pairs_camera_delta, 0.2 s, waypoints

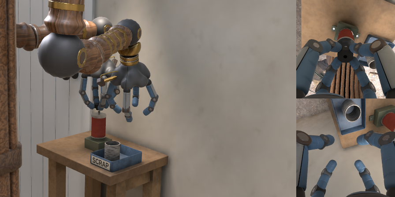R -54 37 1660, 3 85 52, 17 -52 84, 74, tips 0 -47 179, 46 0 178, 0 46 179, -46 0 179. L -183 22 1835, -5 97 24, 94 -3 35, 31, tips 0 25 178, 26 1 178, 0 -25 179, -24 0 178. Camera 1450, 5 -97 -24

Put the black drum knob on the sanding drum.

R: thumb thumb_x=+0 thumb_y=+0 thumb_z=+0 index index_x=+0 index_y=+0 index_z=+0 middle middle_x=+0 middle_y=-1 middle_z=+0 ring ring_x=+0 ring_y=+0 ring_z=+0 | L: position x=+0 y=+0 z=+1 rotation rx=+0.1 ry=+0.5 rz=+0.0 grip=-14 thumb thumb_x=+0 thumb_y=-15 thumb_z=-8 index index_x=-23 index_y=-1 index_z=-12 middle middle_x=+0 middle_y=+23 middle_z=-13 ring ring_x=+23 ring_y=+0 ring_z=-12
